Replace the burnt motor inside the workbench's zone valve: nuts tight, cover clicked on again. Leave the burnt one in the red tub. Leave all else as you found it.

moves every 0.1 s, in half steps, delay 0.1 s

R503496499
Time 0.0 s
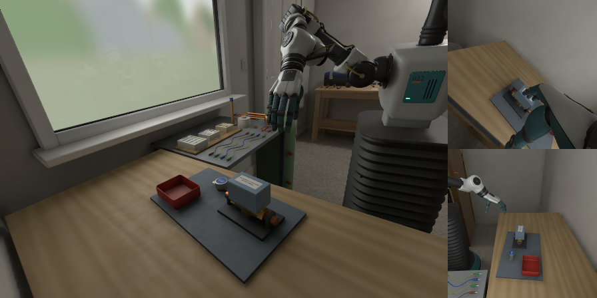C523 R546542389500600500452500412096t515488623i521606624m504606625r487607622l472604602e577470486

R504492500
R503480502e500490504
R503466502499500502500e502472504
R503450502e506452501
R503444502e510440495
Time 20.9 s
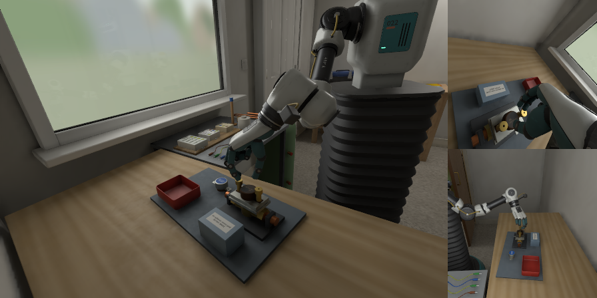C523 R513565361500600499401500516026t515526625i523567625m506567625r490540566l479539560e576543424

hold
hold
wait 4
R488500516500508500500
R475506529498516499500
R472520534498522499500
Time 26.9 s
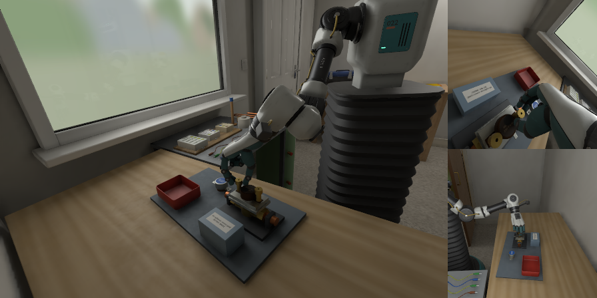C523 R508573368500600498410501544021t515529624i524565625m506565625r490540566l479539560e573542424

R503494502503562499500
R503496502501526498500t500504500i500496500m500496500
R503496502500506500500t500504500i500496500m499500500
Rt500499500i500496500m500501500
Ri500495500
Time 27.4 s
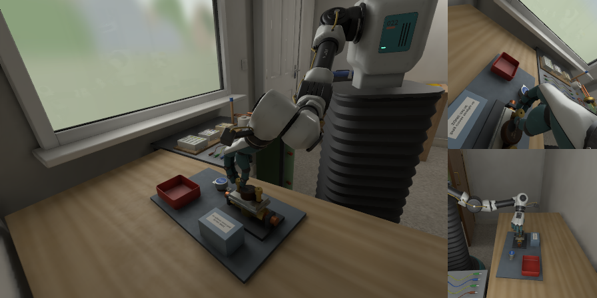C523 R507573368500600500440500580013t515533625i524560625m506562625r490540566l479539560e571531412

Rt500506498i499498499m500497499
Rt501513496i498495498m500494498r500500497l500500498
Rt501510497i499497498m500495498
Rt501510497i499495498r500500497l501500497
Rt501511497i499494498m500495498r500500497
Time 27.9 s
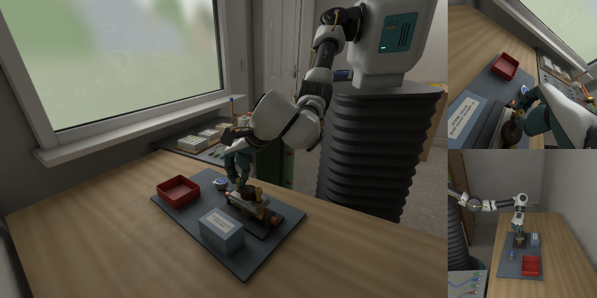C523 R508573368500600500440500580011t515534624i524559625m507561625r490540563l479539557e571530412

Rt501513496i499493498m499494498r500500497l501500498
R503496502500476500500r500500497l500500498
R503496502500438500500r500500497l500500498
R503496502500406500500l500500498
R502496504500392500500t501513496r500501497l500501498
R502496504500386500500l500501498
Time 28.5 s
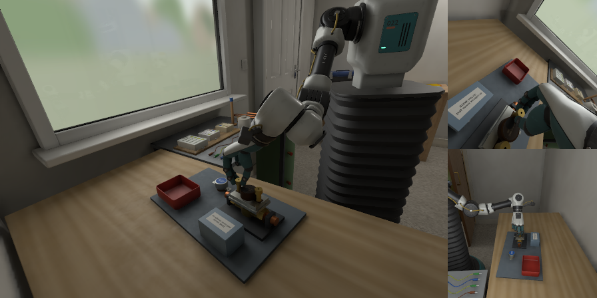C523 R508573368500600500412500547010t515535624i524559625m506560625r490540559l479540554e573543425

R501496503499384502500l500501498
R501496503499382502500t501515495i498492497m500494497r499501499
R501496503498382499500t501517494i498491497m500493497l500501499
R501496503498382499500t501518494r500502499
R502496501500384500500
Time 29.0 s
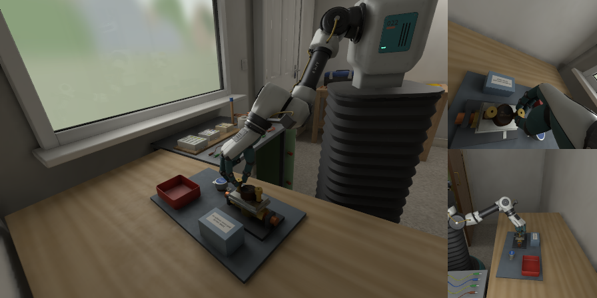C523 R508573368500600500408500460009t515535624i524559625m506559624r490541557l478541551e566549446

R502496501500386500500
R500496500498392499500
R500496500498398499500
R500496500499400497500
R500496500499402497500
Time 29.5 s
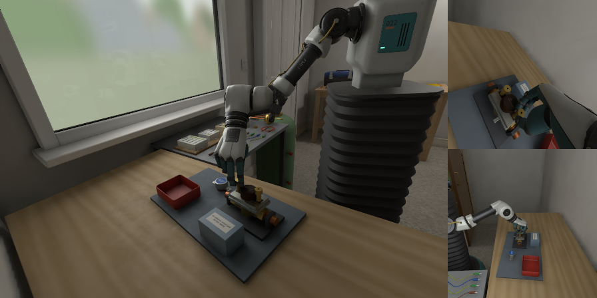C523 R508573368499600500489500401009t515535624i524558625m506560625r490543556l478542551e546537461

R500496500498402499500
R500498500500400500500
R501496498500414500500t501511497i498494498m500496498
R504496498498448499500t500502500i500499500m500499500
R503496499500496500500t500498500i500502500m500502500
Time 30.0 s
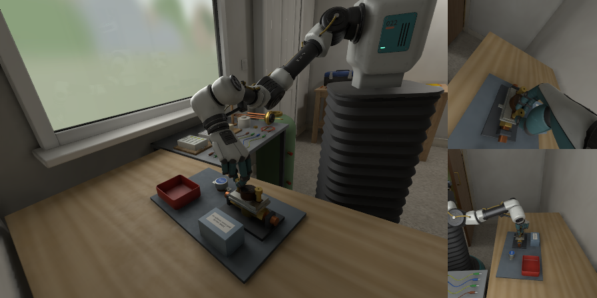C523 R507573368500600500558500418009t515535624i524559625m506559625r490543556l478542551e543529445

R502498501502550501500t499497499i500504500m500504500
R502498504502584501500t499497499i500504500m500505500
R505496503500596500500m500502500
R506496501498596499500t500499500
R506496499498600499500t500499500i500501499r500500503l500498504
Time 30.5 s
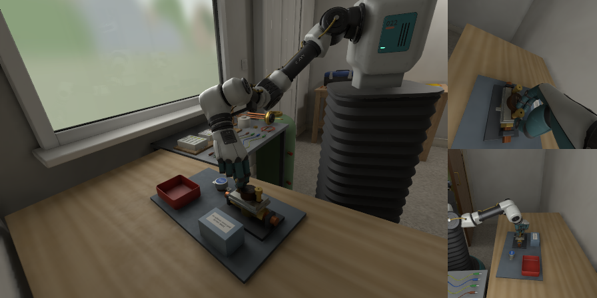C523 R507573368500600500516500401019t515530624i524563626m506564625r490543556l478542551e544535459

R506498499500600500500i499501500m500501501r500499504l500499503
R503498499500602500500r500498507l501498506
R503498499502608501500m501501500r500499504
R503498499502614501500r499501503l501499504
R503496499502616501500r500500502
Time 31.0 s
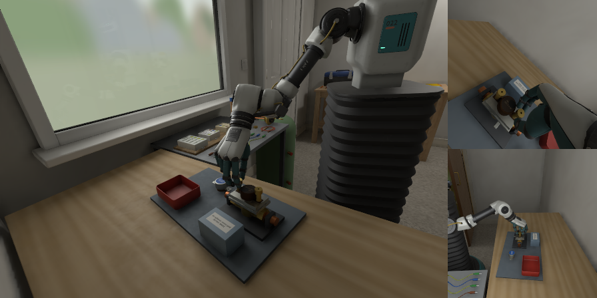C523 R508573368501600499441500419020t515529624i524564626m506564625r490541562l479539557e555545458

R503498499502618501500r500500502l500500502
R503498499503616499500
R504498498503618499500r500499501
R503498499503618499500r500499501
R503496499503614499500
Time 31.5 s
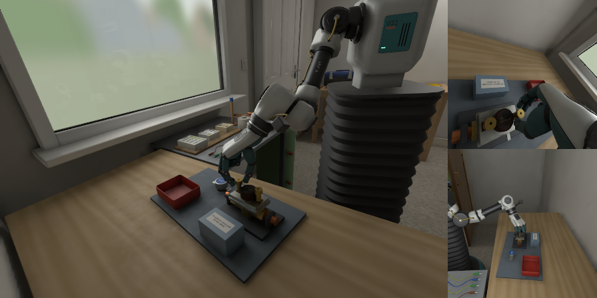C523 R507573368501600499400501506020t515529624i523564626m507565625r490541565l479539560e572547434

R504496500503612499500
R504494500503598499500t500503501i500494500m500496501
R503494502503562499500
R503494502500528500500t500504500i500494500m500495500
Rt500506500i500496500m500499499
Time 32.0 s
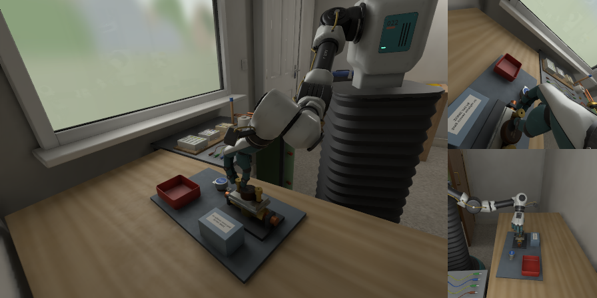C523 R507573367500600500438500579016t515531625i524560626m507563626r490540566l479539560e571531412

Ri500499499
Rt500505498i499496498m499496498
Rt501511496i499492497m499492497r500500498l500500498
Rt501513495i498490497m499491497r500500497l501500497
R503496502500476500500
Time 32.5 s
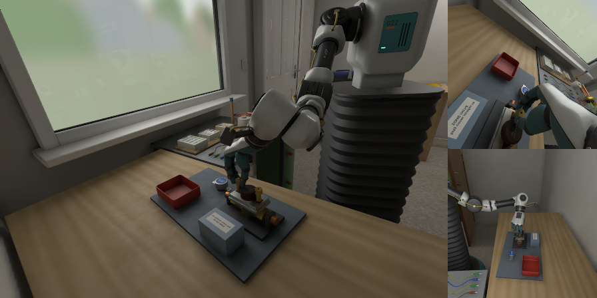C523 R508573367500600500441500580010t515534624i524558625m506560625r490540565l479539559e571530412

R503496502500438500500r500500497l501501497
R503496502500406500500t501513496r500500497
R503496502499392502500t501515494i498490496m500492497l500500498
R502496504499388502500t501518494i498489496r500500497l500500498
R502496504500384500500t501518493m500491496l500500498
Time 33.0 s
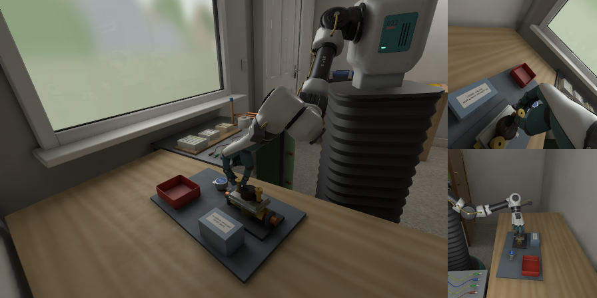C523 R508573368501600500407501538009t515534624i524558626m506560625r490540560l479540555e573543425

R502496504500382500500r500501497l500501498
R501496503500382500500l500501498
R501496503499384502500m500492497
R501496503498384499500r499501499l500501499
R501496503498386499500
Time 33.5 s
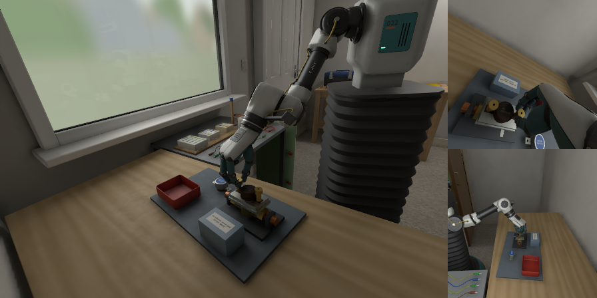C523 R508573368500600500418500442009t515534624i524557625m506559625r491541557l479541552e563549451

R501496503498392499500
R500496500500398500500r500502499
R500496500501400498500
R500496500499400497500
R499496502499402497500
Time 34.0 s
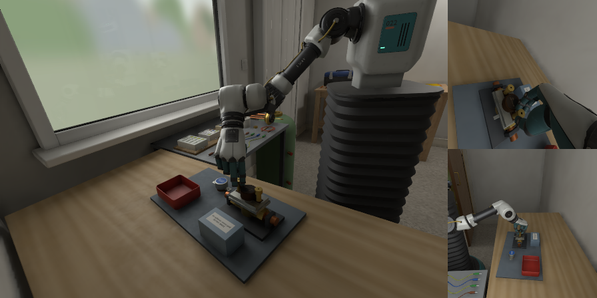C523 R508573368499600501497501400009t515534624i524557625m506559625r490543556l478541551e546537460

R497496501500400500500
R500496500500412500500t501511497i498493498m500495498
R503496499498448499500t500502500i500499500m500499500
R502496501500498500500t499498500i500501500m500502500
R501496503502550501500t499497500i500504500m500504500
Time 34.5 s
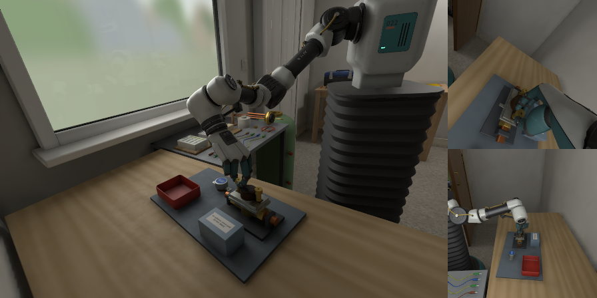C523 R507573368501600499564499423011t516532625i524558626m506559625r490543556l478541551e543529444

R501496503502584501500t499497499i500504499m500505500
R503496502500596500500
R504496500498598499500t500499500i500501500
R504498500498598499500
R506498499500600500500i500502500r500499502l500499503
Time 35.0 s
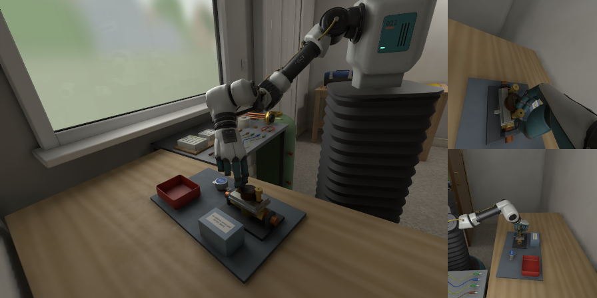C523 R507573368500600500507500400019t515529624i524562625m506564625r490543556l478541551e545535459

R504498500500604500500r500498506
R503496499500608500500r500498504l501497504
R503498499500616500500i499501500r500497504l501499504
R503498499502616501500r500498504l501499504
R504500498503618499500
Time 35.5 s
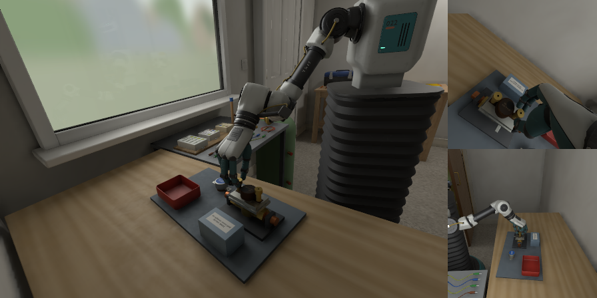C523 R507572368501600499426499432020t515529624i524564625m506564625r490541561l479539556e559547455

R503498499503618499500l500500502
R503498499503616499500r500501502
R503498499503616499500
R503496499503616499500
R504496500503612499500
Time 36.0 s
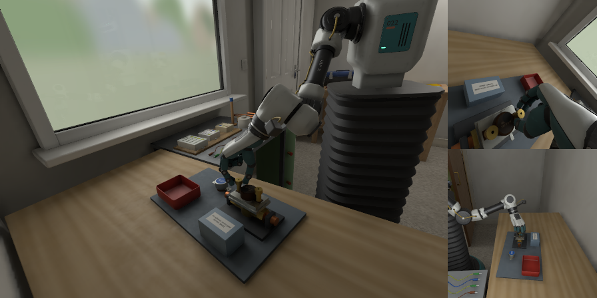C523 R507573368500600498403500526020t515529624i523565625m506564625r490540565l479539559e573545429

R504494500503600499500t500505500i500496500m501495500
R503494502501564498500
R503494502501528498500i500496500m500495500
Rt500504500i500496500m500499499
R503496502500500500500t500499500i500496500
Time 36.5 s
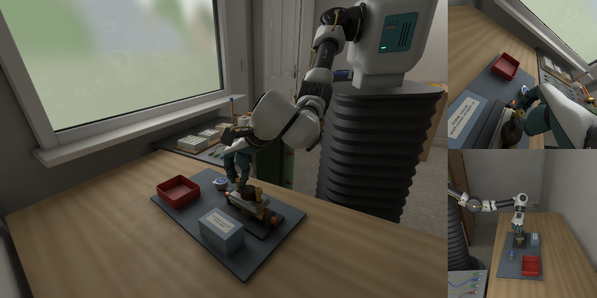C523 R507573368500600500440500580014t515533624i523561625m507561626r490540566l479539559e571530412

Rt500501500i500499500m500498499
Rt501509497i499497498m499493498r500500499l500500499
Rt501516495i499495498m499491497r500500497l501500497
Rt501513496m500494498
R503496502500492500500t501514495i499494498m500494497r500500497l501501497
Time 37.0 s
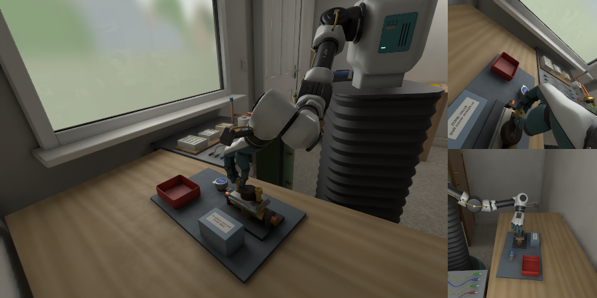C523 R507573368500600500440500580011t515534624i523559625m506559625r490540564l479539558e571530412

R503496502500458500500r500500497l501501498
R503496502499422502500t501514495i499493497m500493497l500500498
R503496502499396502500r500500497l500500498
R502496504499388502500t500516494i499492497m500492497l500500498
R501496503500384500500r500501497l500501498
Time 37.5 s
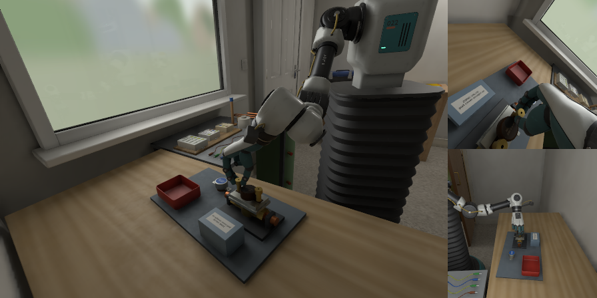C523 R508573368500600500412500547010t516535624i524559625m506560625r490540560l479540554e573541422

R502496501500382500500t501518494l500501498
R502496501500384500500t501519493i498491497m499491496
R502496501497382501500r499501499l500501499
R502496501498384499500
R502496501500384500500m500492497r499501499
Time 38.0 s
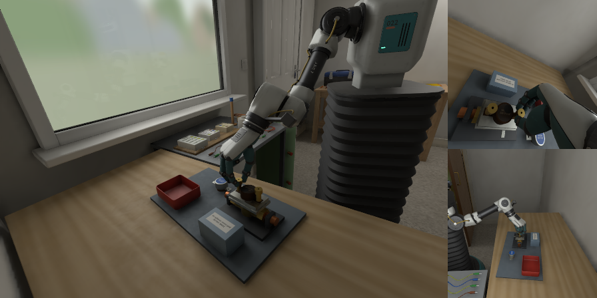C523 R508573368500600500418500442009t516535624i524559625m506559625r490541557l478541551e561548453

R500496500500388500500
R500496500498394499500
R500496500499398497500
R500496500499402497500
R500496500498404499500
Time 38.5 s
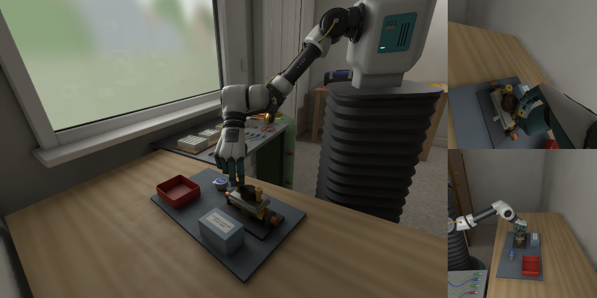C523 R507573368500600501497501400009t516535624i524559625m506559625r490542556l478542551e545536459

R500496500500402500500
R500496500500402500500t500516495i498493498m500493497r500501499
R503496499498430499500t500507498i499497499m500497499
R504496500498470499500t500499500i500501500m500501500r500499500
R503496502502524501500t500498500i500503500m500503500r500499500
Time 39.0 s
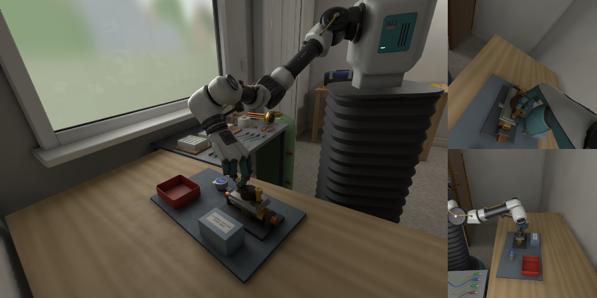C523 R507573368500600499562499422010t516534624i524559625m506559625r490542556l478542551e543529444

R503496502502570501500t499497500i500504500m500504500
R503496502500594500500
R505496503498598499500
R504496500500596500500m500502500r500500503l500499501
R506498499500598500500t500499500r500499503l501498505
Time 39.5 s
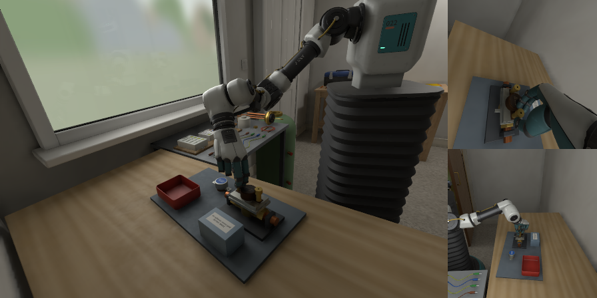C523 R507573368500600500515500401018t516531624i524563625m506563625r490541556l478542551e544534458

R504498498500602500500i500501500r500499507l500499504
R503498499500606500500l500499502
R503498499500612500500r500499503l500500502
R503498499500616500500t499499500r500500502
R503498499503616499500r500500502
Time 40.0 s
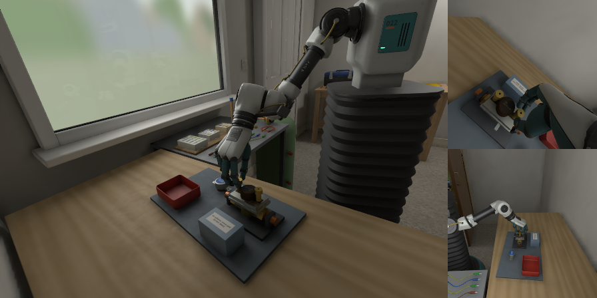C523 R508573368500600499426500433020t516530624i524564625m506565625r490540563l478540556e561548452

R503498499503618499500l500500502
R504498498503618499500r500500502
R504498500503616499500
R504496500503616499500l501500501
R504496500503616499500
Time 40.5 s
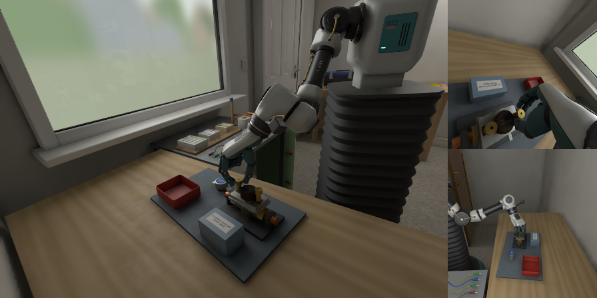C523 R507573368500600498401501515021t515529624i524564625m506565625r490540566l478540558e572546432

R503496499503612499500t500501500m500499500l501499501
R503494502503584499500t500505500i500496500m500495500
R503494502503544499500
Rt500504500i500496500m500495500
Rt500499500i500496500m500499500
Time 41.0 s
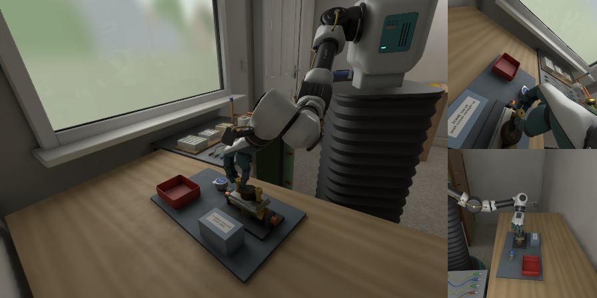C523 R507573368500600500440500580014t515532624i524562625m506562626r490540566l479539559e571531412

Ri500496500m500500499
Ri500495500
Rt501507498i499498499m500496498r500500499
Rt501513497i498496498m500493498r500500497l500501498
Rt501510497i499497498m500494498l501500497
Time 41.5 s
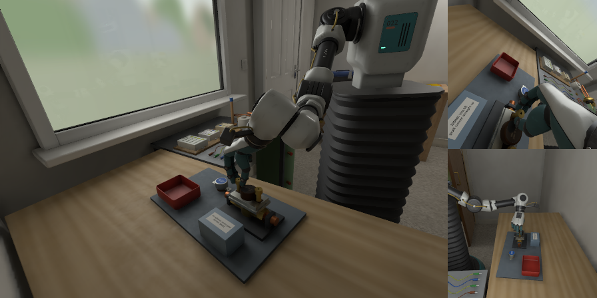C523 R507573368500600500440500580012t515533624i524558625m506560625r490540566l479539559e571530412

R504496500t501510497i499495498r500500497l501500497
Rt501512497i499494498m500493498r500500497l501500497
Rt501512496m500493497r500500497
Ri499493498r500500497l500500498
Rr500500497l500500498
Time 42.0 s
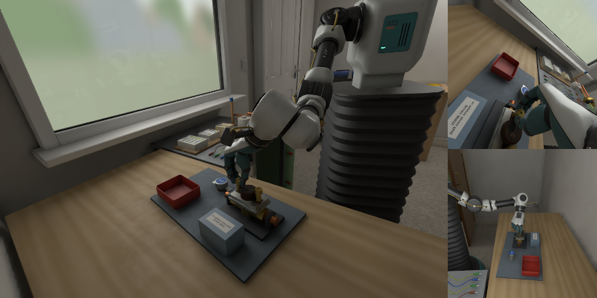C523 R508573368500600500440500580010t515534624i524559625m507559625r490539560l479539554e571530412

Rt500512496l500500498
R504496500499492502500
R504498500497458501500r500501498l500501499
R503498502498422499500t501514495i498493497m499491496l500501499
R503496502500398500500t501515495i498492497m499490496
R503496502500386500500t502517494i498491497m499489496r500501499l500501499
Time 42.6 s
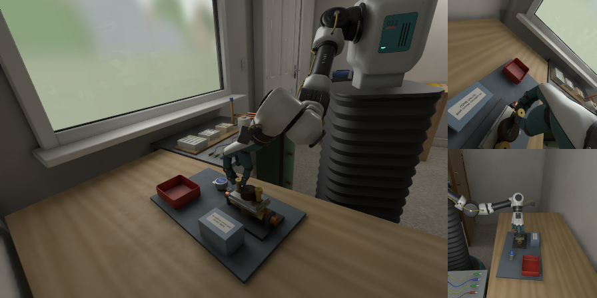C523 R508573368501600500417501555009t515535624i524559625m506559625r490540557l479540552e572537418

R503496502499384502500
R503498502499382502500t501516495i498492497m500491496r499501499l500501499
R503498502499384502500t500514495i498493497m500492496r499501499
R502498501500384500500t500513496i498494498m500493497r500502499
R502496501500384500500
